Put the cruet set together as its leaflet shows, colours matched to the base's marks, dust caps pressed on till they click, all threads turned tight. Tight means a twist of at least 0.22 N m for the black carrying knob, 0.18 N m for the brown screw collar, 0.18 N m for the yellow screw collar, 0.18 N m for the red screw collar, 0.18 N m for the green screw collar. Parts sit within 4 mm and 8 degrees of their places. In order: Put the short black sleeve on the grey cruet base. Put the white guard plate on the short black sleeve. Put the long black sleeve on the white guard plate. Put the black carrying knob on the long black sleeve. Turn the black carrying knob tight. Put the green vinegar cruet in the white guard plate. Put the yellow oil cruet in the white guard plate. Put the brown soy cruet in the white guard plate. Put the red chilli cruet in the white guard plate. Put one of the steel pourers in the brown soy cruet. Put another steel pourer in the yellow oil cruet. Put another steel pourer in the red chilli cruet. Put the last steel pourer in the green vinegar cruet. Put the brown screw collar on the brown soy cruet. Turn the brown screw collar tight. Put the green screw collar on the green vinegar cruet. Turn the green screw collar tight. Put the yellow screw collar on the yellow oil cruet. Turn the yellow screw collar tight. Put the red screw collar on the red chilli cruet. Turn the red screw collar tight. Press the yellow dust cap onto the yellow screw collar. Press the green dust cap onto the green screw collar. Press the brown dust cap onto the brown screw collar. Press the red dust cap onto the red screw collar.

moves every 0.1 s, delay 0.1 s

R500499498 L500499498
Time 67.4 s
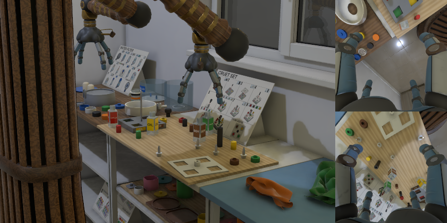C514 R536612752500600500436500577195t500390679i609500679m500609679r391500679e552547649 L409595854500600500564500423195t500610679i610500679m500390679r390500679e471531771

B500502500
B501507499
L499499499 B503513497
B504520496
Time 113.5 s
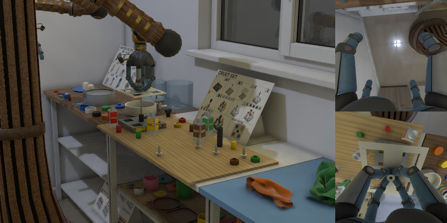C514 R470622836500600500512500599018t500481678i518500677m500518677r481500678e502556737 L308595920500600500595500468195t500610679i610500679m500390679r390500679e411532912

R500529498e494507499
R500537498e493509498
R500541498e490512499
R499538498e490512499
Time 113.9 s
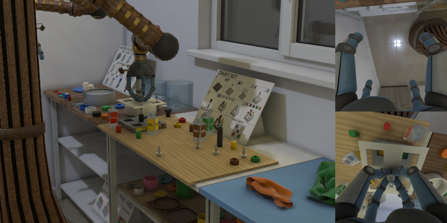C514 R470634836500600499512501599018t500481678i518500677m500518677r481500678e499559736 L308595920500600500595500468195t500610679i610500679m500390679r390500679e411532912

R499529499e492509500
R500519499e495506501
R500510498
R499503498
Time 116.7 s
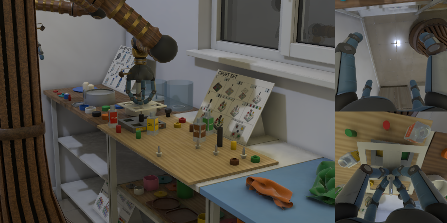C514 R470635836500600500512500599021t500478675i519499675m500519675r480500675e498560735 L308595920500600500595500468195t500610679i610500679m500390679r390500679e411532912

R502462497t500494503i510500504m500509504r491500504e510487504
R507475493i511500504m500509504r491500504e508490498
R518488482i508500503m500506503r494500503e507493483
R530496472i502500500e508493469
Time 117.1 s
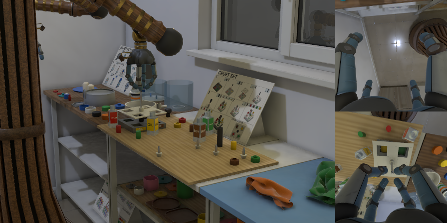C514 R471618834500600500512500599034t500473679i527500678m500527678r473500678e503554735 L308595920500600500595500468195t500610679i610500679m500390679r390500679e411532912

R537501466t500499500e507493461
R540504463i499500500e505493459
R540507463500499500500m500500499e503493460
R539508464e502492462
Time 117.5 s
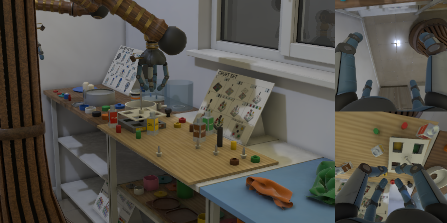C514 R486618821500600500512500599038t500471679i529500679m500529680r471500679e506552718 L308595920500600500595500468195t500610679i610500679m500390679r390500679e411532912

R539507464
R539507464
R540508464
R541508464
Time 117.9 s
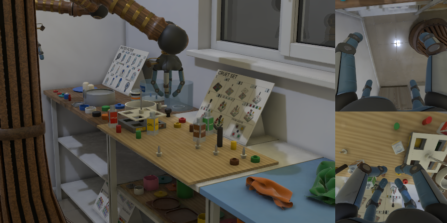C514 R504622805500600501511499599038t500471679i529500679m500529679r471500679e505549700 L308595920500600500595500468195t500610679i610500679m500390679r390500679e411532912

R540508464e499489473
R539508464
R539507464500499500500
R539507464
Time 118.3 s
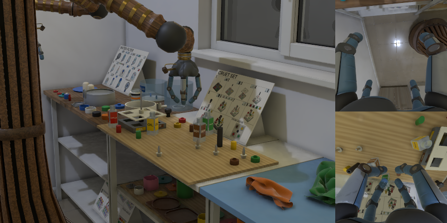C514 R520625792500600501511499599038t500471679i529500679m500529679r471500679e504545687 L308595920500600500595500468195t500610679i610500679m500390679r390500679e411532913

R539508464e498491483
R539508464e499490486
R540509464
R538511466500500499500
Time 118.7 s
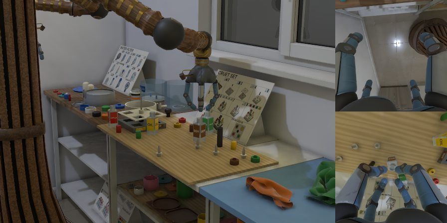C514 R538629776499600500510500600038t500471679i529500679m500529679r471500679e502541678 L308595920500600500595500468195t500610679i610500679m500390679r390500679e411532912

R534514468
R528515474
R516515484
R505514494e501502504
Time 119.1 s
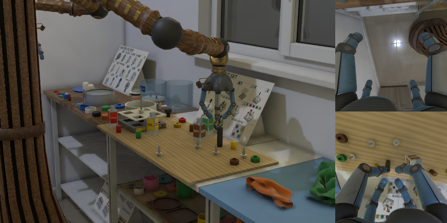C514 R555636760499600500510500600038t500471679i529500679m500529679r471500679e500540675 L308595920500600500595500468195t500610679i610500679m500390679r390500679e411532912

R499510499
R499504500
hold
hold
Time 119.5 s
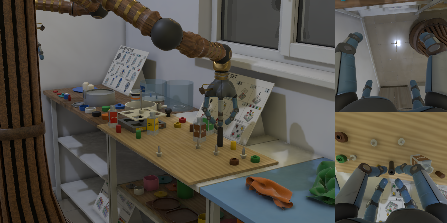C514 R557640759500600500510500600038t500471679i529500679m500529679r471500679e500541675 L308595920500600500595500468195t500610679i610500679m500390679r390500679e411532912

hold
hold
R498499501
hold
hold
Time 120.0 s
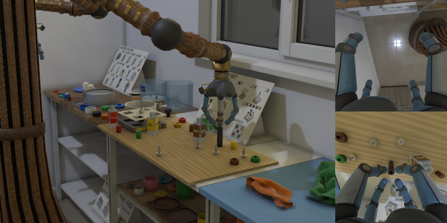C514 R557640759500600500510500600038t500471679i529500679m500529679r471500679e500541675 L308595920500600500595500468195t500610679i610500679m500390679r390500679e411532912

hold
R499506500
R499514500
R499524500
